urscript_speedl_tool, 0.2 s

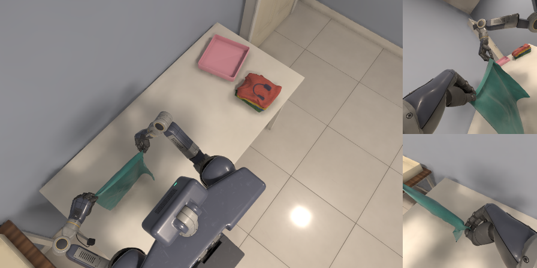R -241 1408 543, -2 88 -48, -82 26 50, 0, tips 15 42 122, 21 56 125, 4 53 125, -12 50 121, -28 53 109. L -440 1408 312, 17 78 60, -22 63 -75, 0, tips 16 -42 126, 22 -51 126, 4 -51 127, -12 -47 121, -28 -49 109. Base. Camera 1747, 2 91 41, 100 -2 0

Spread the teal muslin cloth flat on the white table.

speedl(in_tool([0.000, 0.000, 0.000, 0.00, 0.00, 0.00]), a=5) # right
rq_move(255) # right
set_thumb([0.000, 0.000, 0.000]) # right
set_index([0.000, 0.000, 0.000]) # right
set_middle([0.000, 0.000, 0.000]) # right
set_ring([0.000, 0.000, 0.000]) # right
set_little([0.000, 0.000, 0.000]) # right
speedl(in_tool([0.000, 0.000, 0.000, 0.00, 0.00, 0.00]), a=5) # left
rq_move(255) # left
set_thumb([0.000, 0.000, 0.000]) # left
set_index([0.000, 0.000, 0.000]) # left
set_middle([0.000, 0.000, 0.000]) # left
set_ring([0.000, 0.000, 0.000]) # left
set_little([0.000, 0.000, 0.000]) # left
set_base([0.000, 0.000, 0.00])
